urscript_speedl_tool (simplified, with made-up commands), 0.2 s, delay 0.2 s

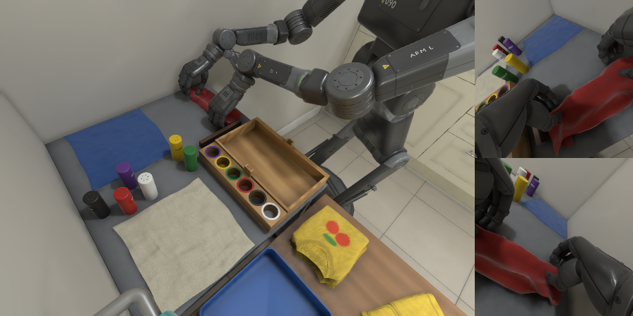R -119 582 766, -20 97 -17, -74 -26 -63, 27, tips 15 27 124, 21 69 125, 4 70 125, -12 67 122, -28 69 109. L -12 588 647, 1 99 16, 80 -10 59, 18, tips 15 -31 124, 21 -63 125, 4 -64 125, -13 -62 122, -27 -64 109. Base. Camera 608, 6 78 62, 100 -8 0

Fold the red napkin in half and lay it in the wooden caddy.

right: speedl(in_tool([0.000, 0.000, 0.000, 0.00, 0.00, 0.00]), a=5)
right: rq_move(208)
right: set_thumb([0.000, 0.007, -0.004])
right: set_index([0.000, -0.015, -0.003])
right: set_middle([0.000, -0.021, -0.001])
right: set_ring([0.000, -0.014, 0.000])
right: set_little([-0.004, -0.014, 0.000])
left: speedl(in_tool([0.002, 0.011, 0.001, 0.00, 0.00, 0.00]), a=5)
left: rq_move(224)
left: set_thumb([-0.006, 0.040, 0.016])
left: set_index([0.000, -0.014, 0.009])
left: set_middle([0.000, -0.005, 0.007])
left: set_ring([0.000, 0.004, 0.000])
left: set_little([0.000, 0.009, 0.000])
set_base([0.000, 0.000, 0.00])
